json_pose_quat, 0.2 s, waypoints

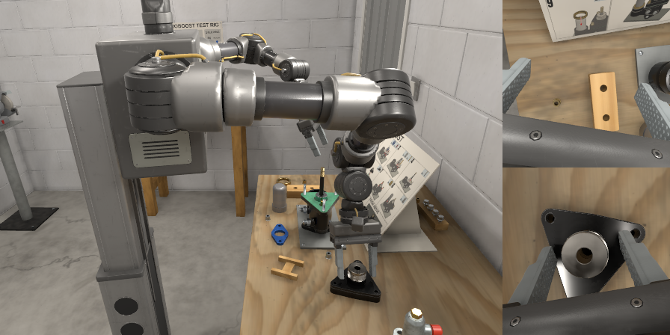R 465 -215 48, -2 -38 -92, -100 6 0, 66. L 526 295 173, 37 -21 -91, -50 -87 0, 110. Base. Camera 155 -852 630, 9 91 -41, 99 -12 -3
{"right": {"position": [0.465, -0.215, 0.048], "rotation": [0.143, 0.671, -0.715, 0.135], "gripper": 0.066}, "left": {"position": [0.526, 0.295, 0.173], "rotation": [0.054, 0.943, -0.252, 0.208], "gripper": 0.110}, "base": [0.000, 0.000, 0.000]}

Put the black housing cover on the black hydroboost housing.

{"right": {"rotation": [0.142, 0.671, -0.715, 0.135], "gripper": 0.026}, "left": {"position": [0.525, 0.295, 0.174]}}
